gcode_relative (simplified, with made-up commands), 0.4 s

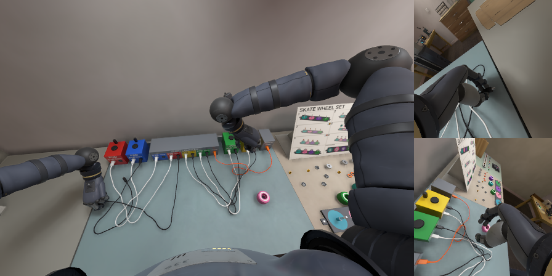R 440 -199 232, 5 -2 -100, -23 -97 0, 25, tips 15 27 125, 24 67 125, 6 67 125, -10 41 66, -22 40 59. L 363 433 32, 0 5 -100, 100 7 0, 7, tips 15 -36 124, 24 -57 126, 6 -58 125, -11 -43 56, -22 -42 51. Base. Head -7 50. Camera 127 -9 680, 64 -8 -77, -12 -99 0

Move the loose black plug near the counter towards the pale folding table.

T1 G91 G1 X0.0 Y0.0 Z0.0 A0.0 B0.0 C0.0 S25.4
T2 G91 G1 X-0.2 Y4.0 Z-13.8 A-0.2 B0.1 C2.1 S0.0
T2 M100 (thumb) -1.0 1.8 0.9
T2 M100 (index) 0.2 -1.0 0.0
